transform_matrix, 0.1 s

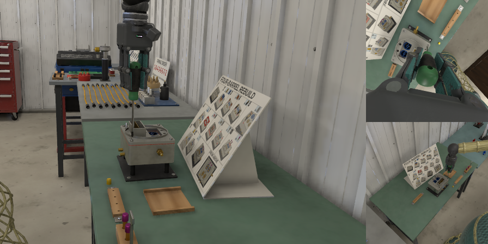R 673 11 273, 0 -1 -100, -71 -70 1, 30. Base. Camera 1010 -857 413, -21 94 -26, 97 24 6
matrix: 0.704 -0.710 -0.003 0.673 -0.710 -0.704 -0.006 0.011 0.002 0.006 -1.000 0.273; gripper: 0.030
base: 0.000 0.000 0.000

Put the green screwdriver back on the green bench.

matrix: 0.893 -0.450 0.000 0.673 -0.450 -0.893 -0.008 0.010 0.003 0.007 -1.000 0.280; gripper: 0.000
